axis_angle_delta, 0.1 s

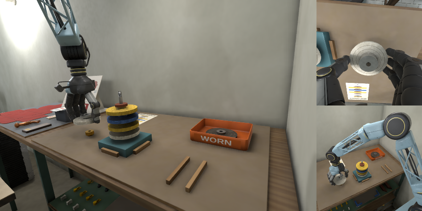R 634 333 96, 1 0 -100, 1 100 0, 104, tips 0 -66 176, 30 54 178, 0 61 178, -30 53 178. Base. Camera 230 -311 278, 81 54 -22, 54 -84 -7

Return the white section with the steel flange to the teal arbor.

position: 0.1 -0.1 6.1; rotation: -0.31 0.84 -0.45 0.1; gripper: 8.9; thumb: 0.0 1.2 0.0; index: 0.0 -0.6 0.0; middle: 0.0 -1.2 0.0; ring: 0.0 -0.4 0.0
base: 0.0 0.0 0.0
